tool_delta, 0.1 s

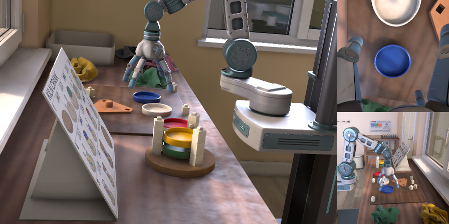R -35 433 1668, 0 100 0, -90 0 43, 160, tips 0 -93 158, 120 0 141, 0 93 158, -120 0 142. Camera 509, 3 31 95, 100 -9 0

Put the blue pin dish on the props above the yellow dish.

R500500507500500500486t500512500i504500496m500489500r496500497
